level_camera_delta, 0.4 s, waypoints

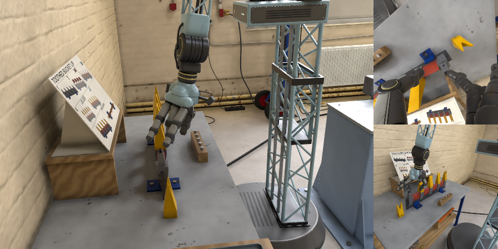R -49 431 1001, -21 98 -1, -47 -11 -88, 54, tips 0 -40 175, 30 124 157, 0 38 178, -30 122 159. Camera 660, -2 37 93, 100 4 0

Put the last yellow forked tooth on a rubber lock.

R495535401511447505501t500500500i500500500r500504497
